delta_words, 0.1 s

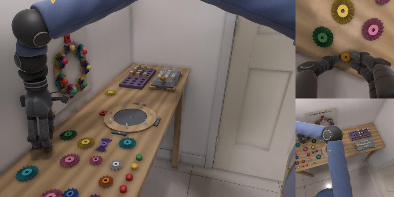R -321 441 594, -4 100 -1, 12 0 -99, 29, tips 0 -27 177, 15 25 178, -15 25 178. Base. Camera 478, 0 45 89, 100 0 0

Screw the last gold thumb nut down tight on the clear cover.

R left 1 down 9 tipaway 0 open 1t500500500i500500500m500500500
